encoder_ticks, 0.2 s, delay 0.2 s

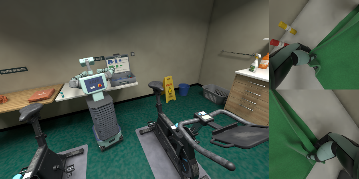R joints 87 57 -71 85 107 -95 90, 591 -208 37, -43 10 -90, 87 -22 -44, 2, tips 13 27 106, 18 42 106, 3 42 106. L joints 93 20 -61 51 92 -92 61, 650 -5 43, -30 8 -95, -92 26 31, 0, tips 20 -59 96, 17 -68 106, 4 -32 101. Torso joints 162. Base. Camera -1475 214 822, 78 -43 -46, -52 -85 -8
3036,2698,1239,3010,3271,965,3070,2,13,27,106,18,42,106,3,42,106,3106,2275,1356,2634,3096,1006,2742,0,20,-59,96,17,-68,106,4,-32,101,162,0,0,2048

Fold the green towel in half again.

3037,2698,1239,3008,3273,963,3069,62,13,1,104,18,76,105,3,74,105,3109,2267,1357,2616,3094,1011,2732,63,13,-1,103,18,-77,105,4,-79,104,162,0,0,2048
